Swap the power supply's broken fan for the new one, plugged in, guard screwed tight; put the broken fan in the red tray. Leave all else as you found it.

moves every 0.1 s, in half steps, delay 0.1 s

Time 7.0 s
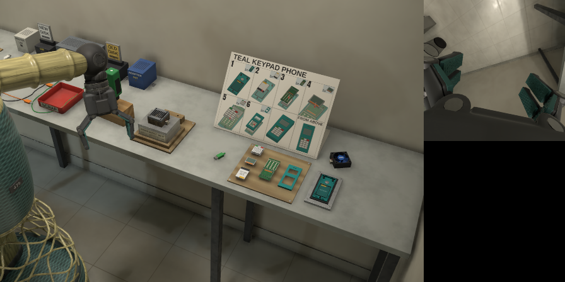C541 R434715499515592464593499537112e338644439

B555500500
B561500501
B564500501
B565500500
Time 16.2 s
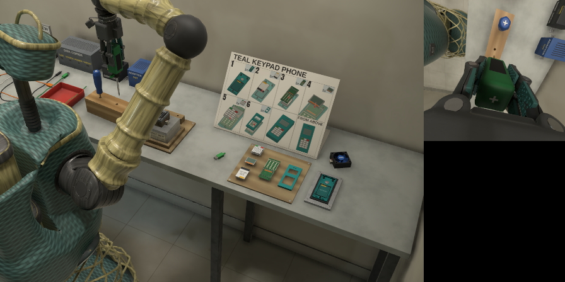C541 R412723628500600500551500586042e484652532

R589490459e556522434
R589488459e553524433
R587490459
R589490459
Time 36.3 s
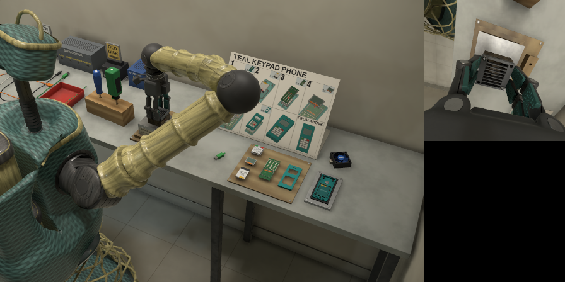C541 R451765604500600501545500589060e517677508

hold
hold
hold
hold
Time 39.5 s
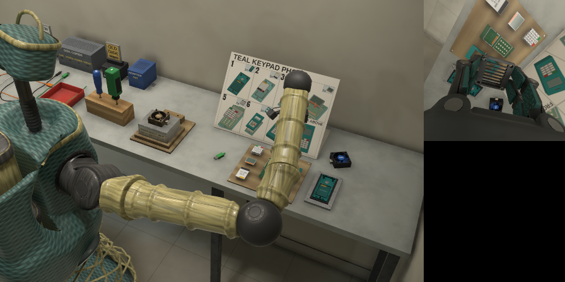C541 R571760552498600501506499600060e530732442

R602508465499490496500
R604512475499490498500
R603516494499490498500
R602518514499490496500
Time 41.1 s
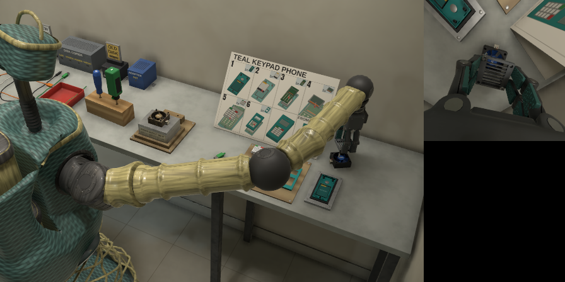C541 R620774569500600500490500599060e539721480

R504504493
R503500497
R502498499
R498496499
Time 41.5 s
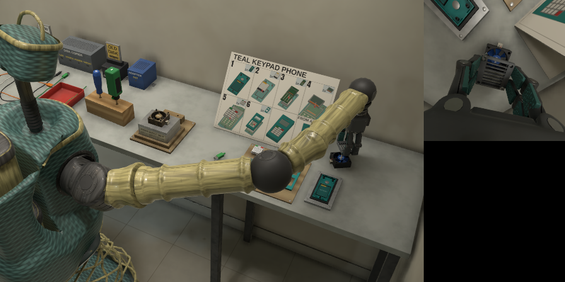C541 R622775567500600501490499600060e539721480

R496496501
hold
hold
hold
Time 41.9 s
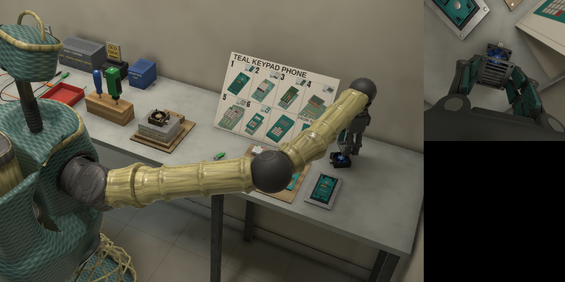C541 R621774567500600501490499600060e539721479

hold
hold
hold
R490508497
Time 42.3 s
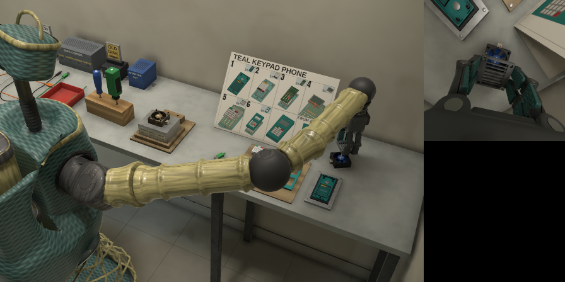C541 R621774567500600501490499600060e539721480

R480512499
R484504500
R492498500
hold
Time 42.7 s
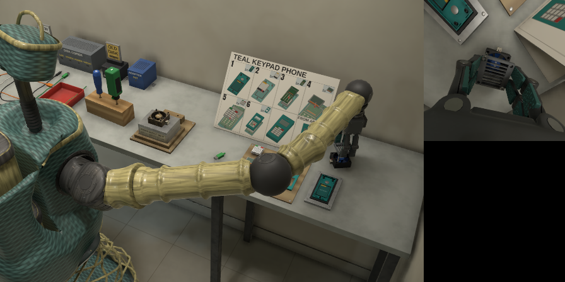C541 R619776567500600501490499600060e539722477

hold
hold
hold
R498498501
R497496503
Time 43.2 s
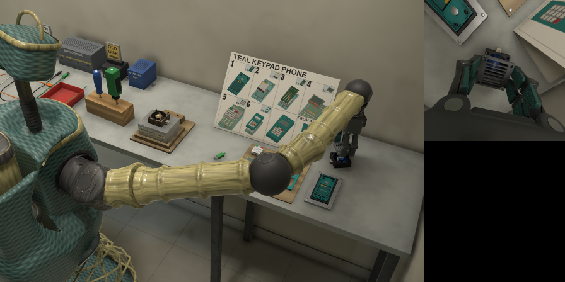C541 R618776567500600501490499600060e539722477

R495494505
R493494504
hold
R498498501
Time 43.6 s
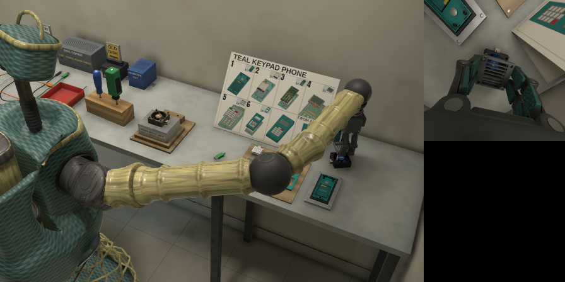C541 R618776568500600501490499600060e539722477

hold
hold
hold
hold
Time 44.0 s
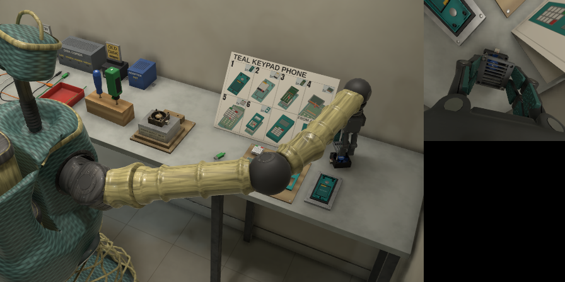C541 R618776568500600501490499600060e539722477

R498502499
R501506498
R501510498
R498510499
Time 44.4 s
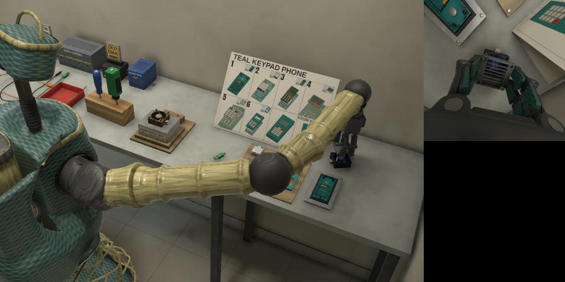C541 R618777568500600501490499600060e539722477

R498512499
R498514499
R498518501
R498522501
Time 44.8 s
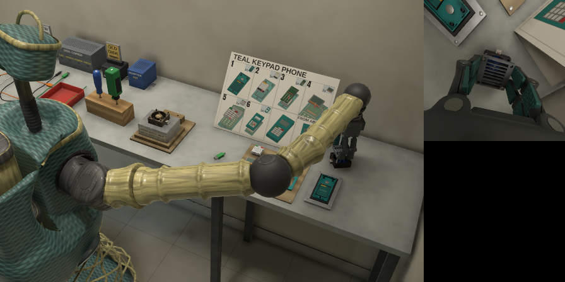C541 R618780567500600501490499600060e539723477

R498524501
R498520499
R498510499
hold
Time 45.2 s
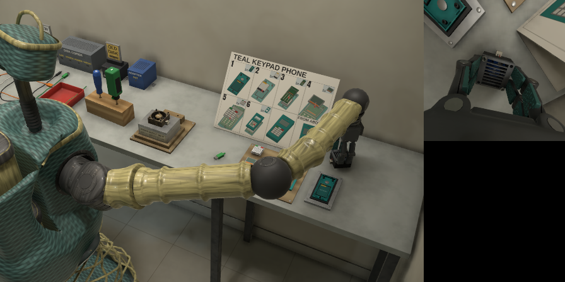C541 R618785567500600501490499600060e540725476

R498498501
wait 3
R498498499500500500514
hold
hold
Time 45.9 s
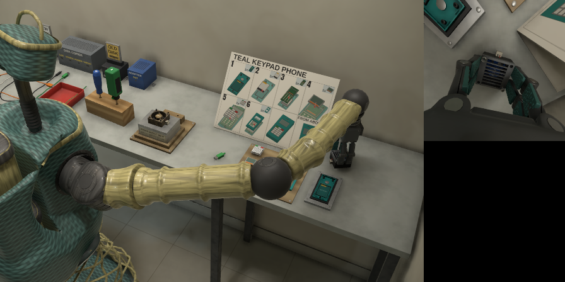C541 R618786567500600501490499600064e540725476

hold
R498482499
R497456497
R488444484500502500500
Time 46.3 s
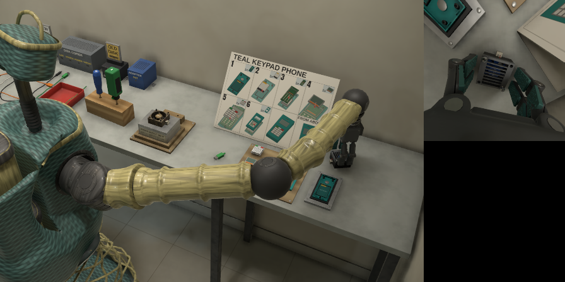C541 R618783567500600501490499600074e539724476

R476450467498504499500
R462460447498506499500
R449468433500506500500
R438472430500508500503
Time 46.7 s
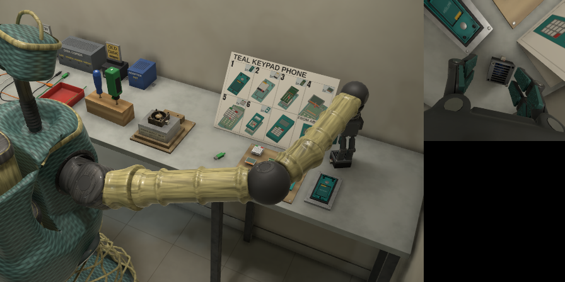C541 R613774560500600500493500600074e537723467

R423472439499508502500
R408472455499510502500
R396476477499510502500
R392480501498510501500
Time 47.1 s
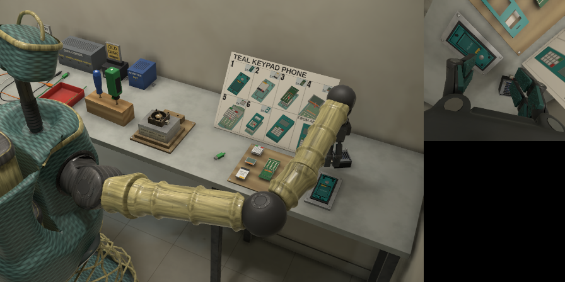C541 R595767546501600501501499600077e532733445

R391486523498510501500
R389490537499510502500
R391492544499508502500
R395494547499508504500
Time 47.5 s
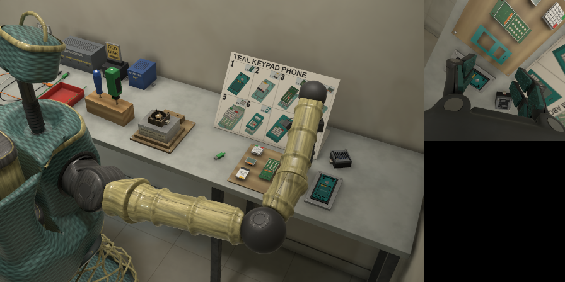C541 R572765551501600501508499600077e530733442

R395496547499508504500
R398498544499510502500
R401498540499510502500
R405500539501508502500e504484518
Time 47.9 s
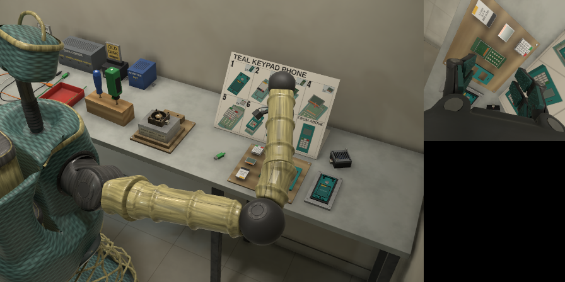C541 R549763561501600500515500599077e531728446

R409502538501508502500e506480524
R408504536501510504500
R400498542501510504500
R397494546499508502503
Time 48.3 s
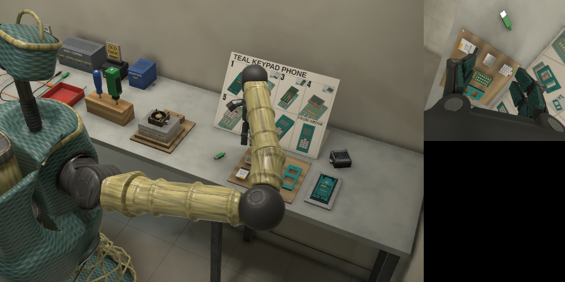C541 R529763569501600500522500598077e532721452

R395494545500508500503
R398496544501508502500
R403498541501510502500
R403500541499510502500
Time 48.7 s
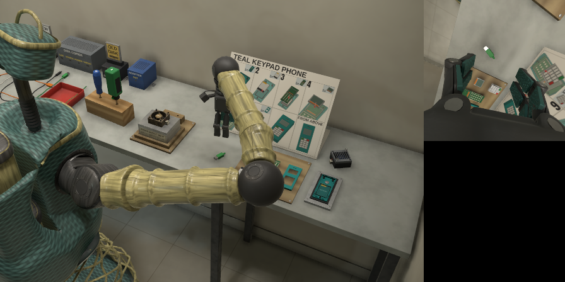C541 R507762579501600500528499596080e531709463

R398498544499508502500
R398496544501508502500
R400496542501510502500
R400498544499510502500e481444580
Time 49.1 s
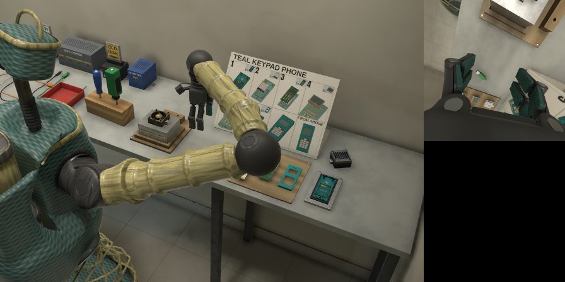C541 R489761587501600500534499594080e529698475

R398498544499508502500
R400496544501508502500
R400496542501508502500
R409498538501508502500
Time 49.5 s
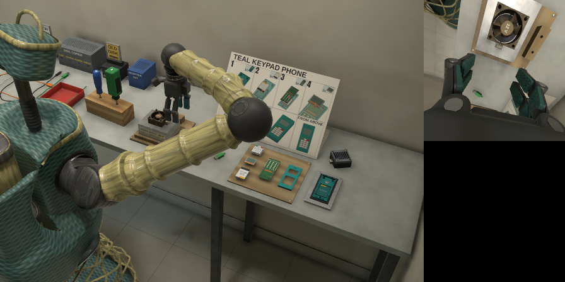C541 R465760598501600500541499591080e521682497

R427498533501506502500
R453498521499504502500
R479500509
hold
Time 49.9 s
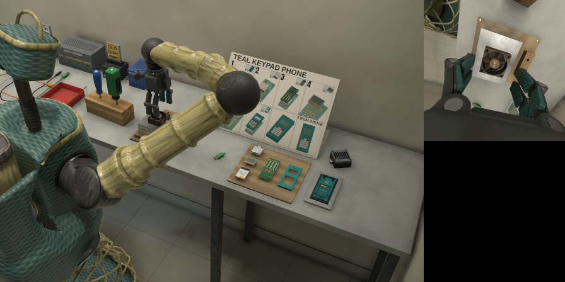C541 R452760603501600500544499590080e517676506

hold
hold
R498520501500500500497
R498538499500500500496
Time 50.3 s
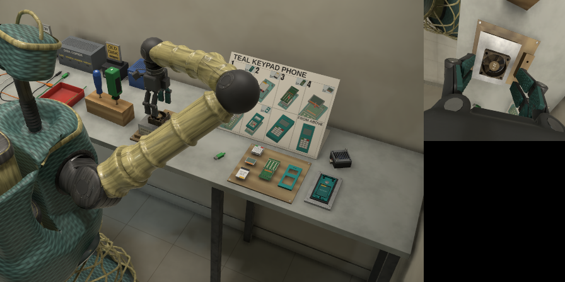C541 R451760604500600500544500590080e517677507

R498544499
R500542500
R500538500
R500532500
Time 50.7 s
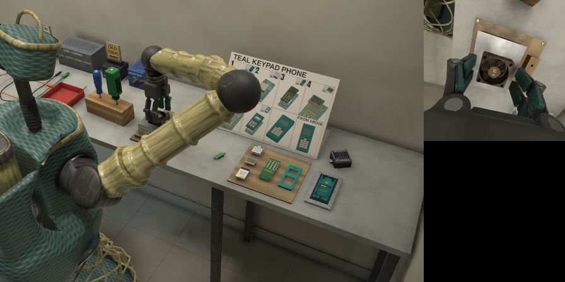C541 R451770604500600500544500590076e518679510

R498518499
R498506499
hold
R500500500500500500476
